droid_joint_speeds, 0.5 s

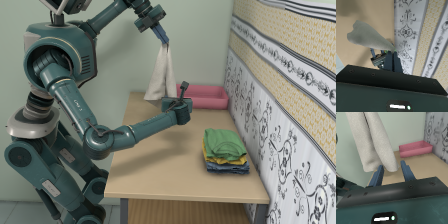R joints 41 41 -43 93 -47 60 -75, 471 -62 181, -3 100 -9, 100 3 0, 47. L joints 130 15 -87 102 92 -92 -20, 426 -16 401, 62 -3 -79, 74 -30 60, 2. Torso joints 339. Base. Camera 341 -1385 646, 8 93 -37, 100 -6 6

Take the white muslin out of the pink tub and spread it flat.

[0.01, -0.02, -0.01, 0.00, -0.01, -0.01, 0.01, 0.64, 0.00, 0.00, 0.00, 0.00, 0.00, 0.00, 0.00, 0.96, 0.000, 0.000, 0.000, 0.000]
